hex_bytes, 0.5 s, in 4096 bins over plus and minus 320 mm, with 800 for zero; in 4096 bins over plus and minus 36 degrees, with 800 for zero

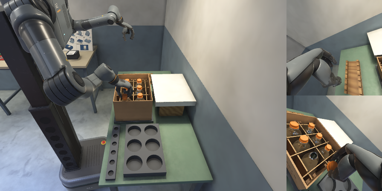R -110 575 751, 0 100 0, 92 0 40, 28, tips 16 23 123, 25 67 125, 6 68 125, -14 42 56. L -117 379 1253, 1 100 0, -79 1 -61, 44, tips 17 -16 124, 26 -77 124, 6 -77 125, -13 -40 66. Base. Camera 832, 1 61 79, 100 -1 0

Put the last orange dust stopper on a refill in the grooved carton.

9688DD7FD7F87EF61EDD380080080080080080080080080080080080080080080080080080088D800800800800800800800800800800800800800800800
